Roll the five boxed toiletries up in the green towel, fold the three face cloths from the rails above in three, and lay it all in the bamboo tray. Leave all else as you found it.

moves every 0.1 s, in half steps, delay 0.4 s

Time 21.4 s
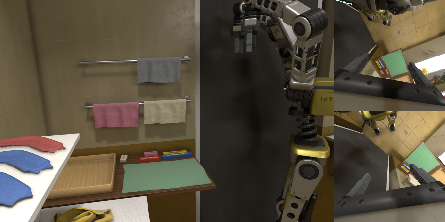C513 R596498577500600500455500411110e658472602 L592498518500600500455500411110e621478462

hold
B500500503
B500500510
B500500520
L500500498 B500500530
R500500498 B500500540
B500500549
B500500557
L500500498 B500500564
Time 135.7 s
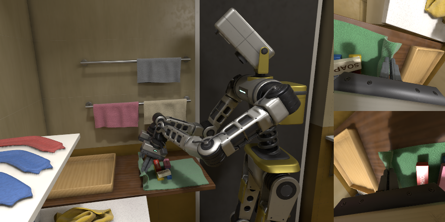C513 R459628536455589492587546515003e552601563 L467628495455589492413454485004e536582441

R483526496501500496500 L481526496501500496500
R493514497 L491514498
hold
R500502500
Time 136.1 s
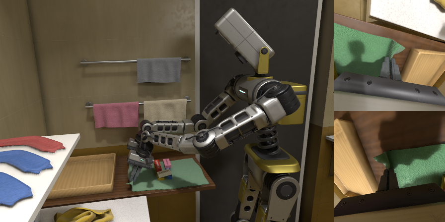C513 R447638534460591493590540515003e540590557 L455638493460591493410460484004e533578451

hold
L500502500
hold
R500500500500500500533 L500500500500500500532
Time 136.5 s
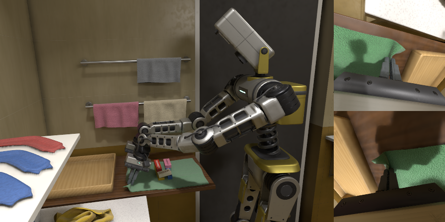C513 R446640534461592493591539516003e537586556 L453640492462592493409461484004e533577456

hold
L500500500
hold
hold
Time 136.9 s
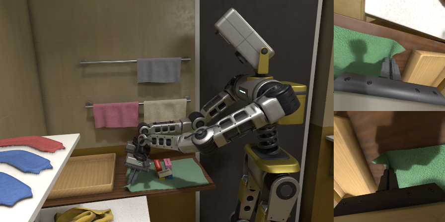C513 R446641534461592493591539516003e537586555 L453641492461592493409461484004e533577456

hold
R504498501 L502494500500500498511
R507486503501500498504 L502482500501500496527
R507474503 L504470501502500491500
R511468504 L513468505501500487511
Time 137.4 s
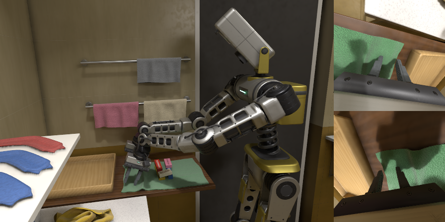C513 R446639534461592493590540516036e537586555 L453640493461592493409461484036e533577456

R532470507 L534470515503500485500
R558474511e547552516 L557474524504500481510
R579476514 L577480531503500479500
R592480518498500500500 L587484537503500479508
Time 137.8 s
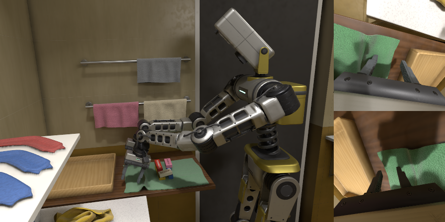C513 R447636534462592494591539516040e538587556 L454636493466594494408465484074e532576455

R594488517 L584492536503500479500
R592494516500500500500 L575496530504500481500e507512496
R588498515 L563502524502500483500e505510497
R584502516501500498497 L552504521501500487500
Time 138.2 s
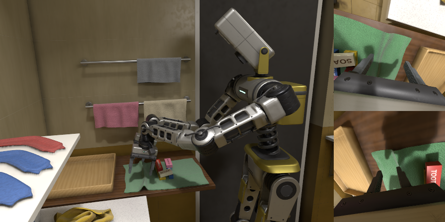C513 R463629537461592493591540516040e550600561 L469630499480598497403480484092e533577452

R582504516501500496500 L546506520502500489500
R579502514501500496500 L541508517502500489500
R575502513501500496500 L536512512502500491500
R564504512e551512509 L529512510503500493500
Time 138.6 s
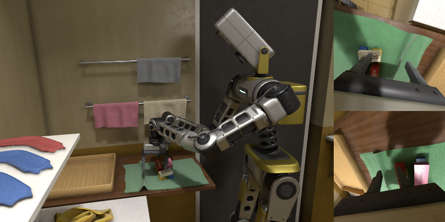C513 R480628540461592493590540516040e561607565 L482630504491600498402491483092e534579451

R549504509 L518512506501500494500
R534504504500500498500 L511508504501500496500
R517502502 L505506503
hold
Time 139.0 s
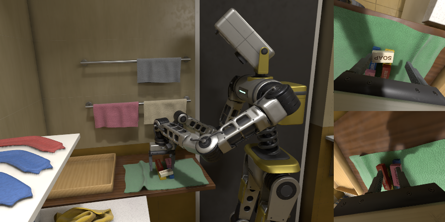C513 R496629543463593494591538516037e574612570 L491632507498600499401498483092e536583451

hold
hold
hold
hold
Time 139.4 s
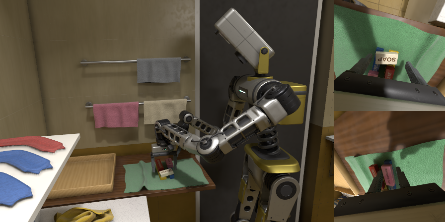C513 R502629543464593494592537516037e581613571 L493633508500600500401500483092e537584452

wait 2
L505508503
L510514506500500500497
L514518509
L514516507
L509512504
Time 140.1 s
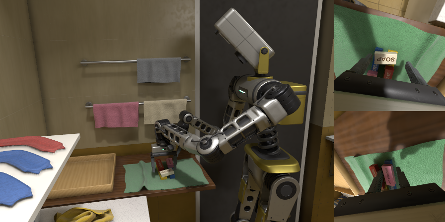C513 R502629543464593494592537516037e580613571 L492633508500600500401500483092e537584452

hold
hold
hold
hold
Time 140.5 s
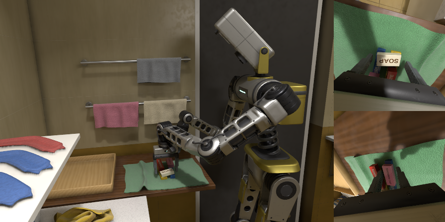C513 R502629543464593494592537516037e580613571 L495637510500600500401500483089e538586452

hold
L500500500500500500495
hold
L500500500500500500495
hold
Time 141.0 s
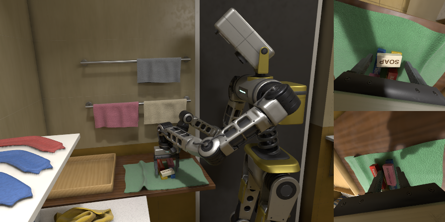C513 R502629543464593494592537516037e580613571 L495637510500600500401500483089e538586452

L500500500500500500495
hold
L500500500500500500495
hold
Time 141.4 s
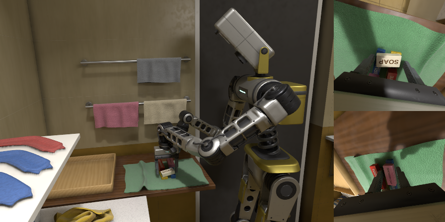C513 R502629543464593494592537516037e580613571 L495637510500600500401500483080e538586452

L500500500500500500495
hold
L500500500500500500495
hold
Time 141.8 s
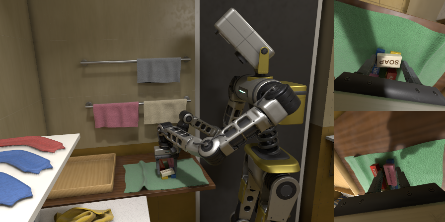C513 R502629543464593494592537516037e580613571 L495637510500600500401500483070e538586452

hold
hold
L500500500500500500495
hold
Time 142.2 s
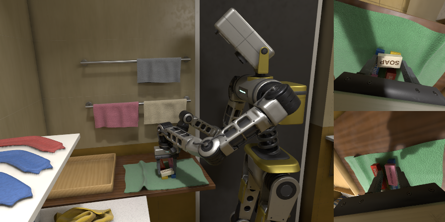C513 R502629543464593494592537516037e580613571 L495637510500600500401500483064e538586452

hold
L500494498
L500490492
L506490474
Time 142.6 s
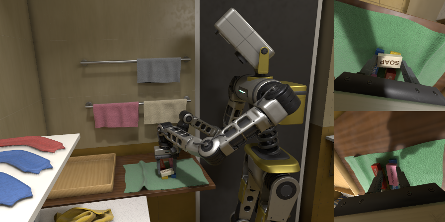C513 R502629543464593494592537516037e580613571 L495637510500600500401500483064e538586452

L510498457500498500500
L511504450
L509506457
L506512474
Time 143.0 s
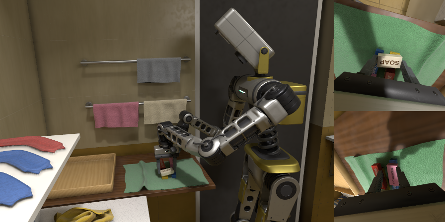C513 R502629543464593494592537516037e580613571 L495636508500600500401500483064e538586451

L502518491
L500520500
L499516502
hold
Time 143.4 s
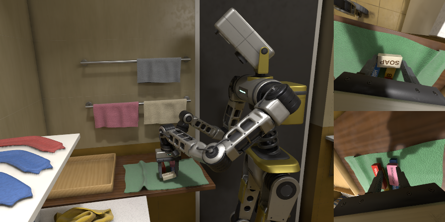C513 R502629543464593494592537516037e580613571 L498637499500600500402500482064e541588441

hold
hold
L500500500500500500516
hold
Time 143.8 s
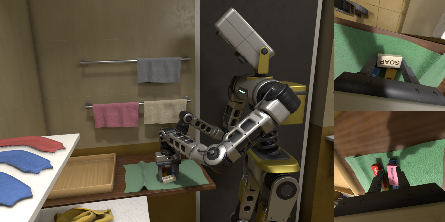C513 R502629543464593494592537516037e580613571 L498640499500600500402500482064e542589442

hold
hold
hold
hold
hold
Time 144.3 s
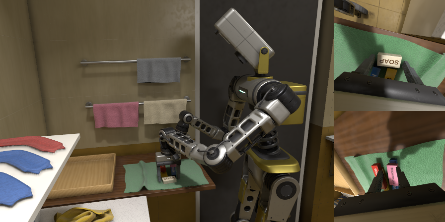C513 R502629543464593494592537516037e580613571 L498640499500600500402500483080e542589442

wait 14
R508502498500500500493 L500496500
R518502496500500500481 L500492500
R527504494 L500486500
R531506491500500500489 L500484500
R530510489 L500482500500502500500
R525514486500500500495 L502484501500502500495
R519528483 L511484502499500504500
